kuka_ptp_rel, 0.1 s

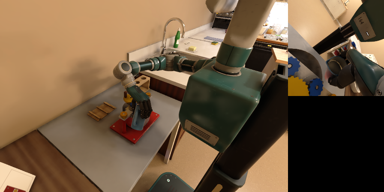R joints 77 19 -84 102 124 -97 -111, 315 62 163, -18 22 -96, -97 -23 13, 53, tips 15 14 125, 21 81 126, 4 82 126, -13 74 122, -28 76 109. Torso joints 677. Base. Camera -10 450 627, 51 -63 -58, -75 -66 7

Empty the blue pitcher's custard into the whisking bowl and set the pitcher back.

GRIP(38.5)
